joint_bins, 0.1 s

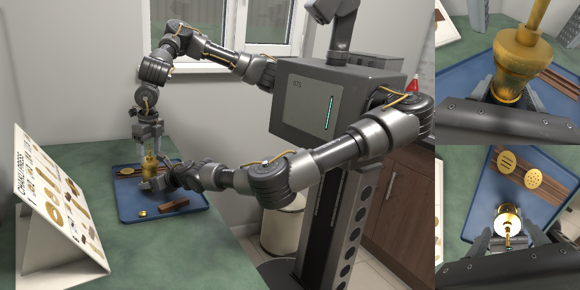R joints 115 32 -127 98 -64 18 33, 549 -289 129, 0 0 -100, -86 -52 0, 72. L joints 66 -10 -100 65 -10 -13 -104, 550 -290 24, 32 -83 -46, -93 -36 0, 63. Torso joints 669. Camera 867 647 577, -49 -78 -38, -86 51 5

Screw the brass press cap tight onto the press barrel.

128 127 126 127 130 129 85 168 128 128 128 128 128 128 128 124 128
